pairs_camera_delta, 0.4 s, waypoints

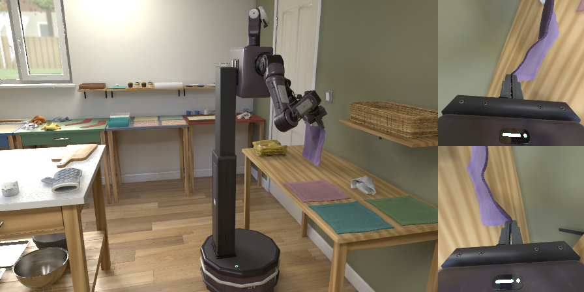R 603 -112 1896, 53 69 49, 83 -54 -12, 2. L 558 -178 2092, 62 78 7, -73 61 -30, 1. Base. Camera 676, 0 -96 -27

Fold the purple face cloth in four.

R: position x=+0 y=-4 z=-5 rotation rx=-2.8 ry=-1.2 rz=-0.9 grip=-2 | L: position x=+0 y=+6 z=-2 rotation rx=+2.9 ry=+4.9 rz=+0.6 grip=-1 | base forward=+0 left=+0 turn_left=+0.0
